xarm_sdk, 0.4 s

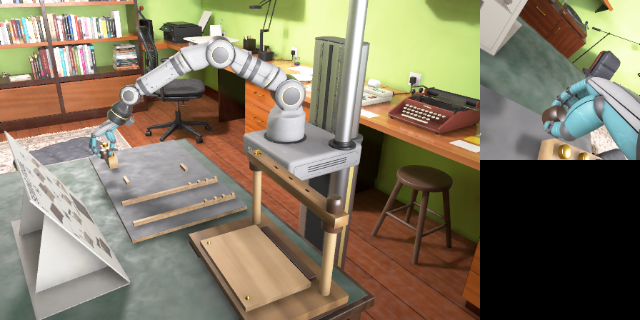R 638 -214 94, 1 -1 -100, 96 -28 1, 21, tips 13 23 104, 19 56 105, 5 58 105. Base. Camera 830 1055 620, -44 -79 -42, -87 49 0
arm.set_servo_cartesian([637.5, -214.2, 93.5, 179.4, 0.2, 73.8])
arm.set_gripper_position(226)
arm.move_thumb(13.1, 22.9, 103.9)
arm.move_index(19.3, 56.2, 105.1)
arm.move_middle(4.6, 57.6, 105.1)
base.move(0.0, 0.0, 0.0)

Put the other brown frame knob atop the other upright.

arm.set_servo_cartesian([590.8, -128.9, 184.4, 179.8, 0.3, 104.1])
arm.set_gripper_position(69)
arm.move_thumb(14.0, 36.0, 100.5)
arm.move_index(18.6, 49.8, 103.5)
arm.move_middle(4.6, 50.1, 102.8)
base.move(0.0, -0.1, 0.0)
